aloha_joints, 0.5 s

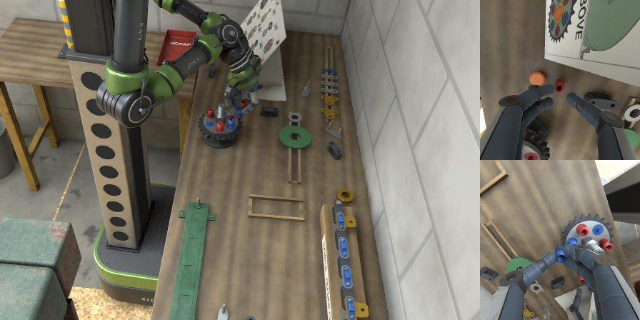R joints -58 -19 119 -39 -88 -106, 285 -27 980, 1 0 -100, -95 33 -1, 9, tips 0 -14 145, 12 12 147, -12 13 146. L joints -24 -34 112 -28 -45 -134, 285 170 885, 0 0 -100, 99 13 0, 19, tips 0 19 145, 12 -17 147, -12 -17 147. Torso joints 808. Base. Camera 341 -1113 1894, -2 69 -72, 99 12 8
[-0.421, -0.596, 1.949, -0.490, -0.789, -2.345, 0.15, 0.000, 0.019, 0.145, 0.012, -0.017, 0.147, -0.012, -0.017, 0.147, -1.010, -0.339, 2.074, -0.684, -1.544, -1.847, 0.07, 0.000, -0.014, 0.145, 0.012, 0.012, 0.147, -0.012, 0.013, 0.146, 0.808, 0.000, 0.000, 0.000]

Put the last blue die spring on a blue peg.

[-0.421, -0.597, 1.949, -0.491, -0.789, -2.345, 0.15, 0.000, 0.019, 0.145, 0.012, -0.017, 0.146, -0.012, -0.017, 0.147, -1.377, -0.414, 2.028, -0.696, -1.613, -1.582, 0.00, 0.000, -0.007, 0.142, 0.012, 0.006, 0.144, -0.012, 0.008, 0.144, 0.808, 0.000, 0.000, 0.000]
